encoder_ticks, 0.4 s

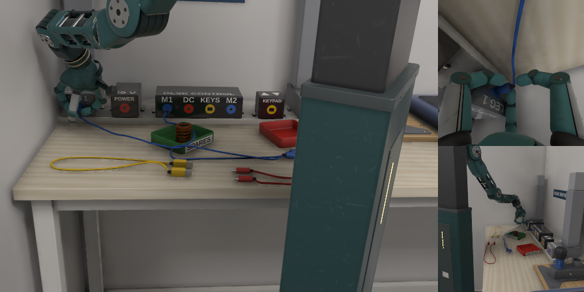R joints 9 34 50 -38 -82 -61, 594 -148 812, 32 -5 -95, 44 89 10, 21, tips 0 -20 136, 16 9 135, -15 9 135. Torso joints 726. Base. Camera -233 637 1189, 43 -82 -38, -88 -48 4
2149,2439,2615,1615,1112,1357,21,0,-20,136,16,9,135,-15,9,135,726,0,0,2048

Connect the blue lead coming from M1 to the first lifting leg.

2153,2448,2594,1617,1121,1360,28,0,-22,136,18,10,137,-21,13,137,726,0,0,2048
